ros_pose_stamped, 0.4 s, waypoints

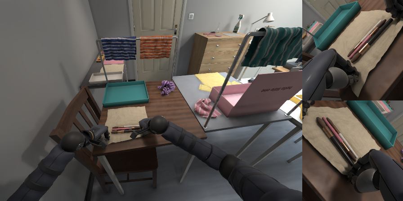R 523 -39 794, 3 1 -100, 94 33 3, 0, tips 18 50 119, 17 61 125, 5 42 123, -12 48 122, -28 50 109. L 521 169 796, 11 -4 -99, -93 35 -12, 0, tips 14 -44 125, 22 -54 127, 4 -51 126, -13 -48 122, -28 -50 109. Base. Head -9 40. Camera 134 -13 1359, 76 -12 -64, -16 -99 0
right_pose: {position: {x: 0.5234, y: -0.0392, z: 0.7941}, orientation: {x: 0.577, y: 0.816, z: 0.012, w: 0.007}}
right_gripper: {position: 0.0000}
right_thumb: {thumb_x: 0.0182, thumb_y: 0.0497, thumb_z: 0.1192}
right_index: {index_x: 0.0166, index_y: 0.0611, index_z: 0.1248}
right_middle: {middle_x: 0.0048, middle_y: 0.0421, middle_z: 0.1228}
right_ring: {ring_x: -0.0123, ring_y: 0.0476, ring_z: 0.1218}
right_little: {little_x: -0.0278, little_y: 0.0504, little_z: 0.1094}
left_pose: {position: {x: 0.5210, y: 0.1686, z: 0.7958}, orientation: {x: -0.569, y: 0.820, z: -0.050, w: 0.035}}
left_gripper: {position: 0.0000}
left_thumb: {thumb_x: 0.0144, thumb_y: -0.0443, thumb_z: 0.1248}
left_index: {index_x: 0.0217, index_y: -0.0537, index_z: 0.1266}
left_middle: {middle_x: 0.0036, middle_y: -0.0509, middle_z: 0.1263}
left_ring: {ring_x: -0.0126, ring_y: -0.0479, ring_z: 0.1219}
left_little: {little_x: -0.0279, little_y: -0.0496, little_z: 0.1092}
base: {forward: 0.0000, left: 0.0000, turn_left: 0.000}
head: {pan: -0.157, tilt: 0.690}

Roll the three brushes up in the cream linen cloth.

right_pose: {position: {x: 0.5236, y: -0.0391, z: 0.7939}, orientation: {x: 0.577, y: 0.816, z: 0.012, w: 0.007}}
right_thumb: {thumb_x: 0.0204, thumb_y: 0.0738, thumb_z: 0.1041}
right_index: {index_x: 0.0195, index_y: 0.0389, index_z: 0.1157}
right_middle: {middle_x: 0.0048, middle_y: 0.0354, middle_z: 0.1187}
right_ring: {ring_x: -0.0123, ring_y: 0.0475, ring_z: 0.1218}
right_little: {little_x: -0.0276, little_y: 0.0506, little_z: 0.1094}
left_pose: {position: {x: 0.5213, y: 0.1687, z: 0.7975}, orientation: {x: -0.569, y: 0.820, z: -0.042, w: 0.030}}
left_thumb: {thumb_x: 0.0160, thumb_y: -0.0516, thumb_z: 0.1216}
left_index: {index_x: 0.0203, index_y: -0.0473, index_z: 0.1241}
left_middle: {middle_x: 0.0044, middle_y: -0.0492, middle_z: 0.1241}
left_ring: {ring_x: -0.0126, ring_y: -0.0508, ring_z: 0.1218}
left_little: {little_x: -0.0278, little_y: -0.0530, little_z: 0.1091}
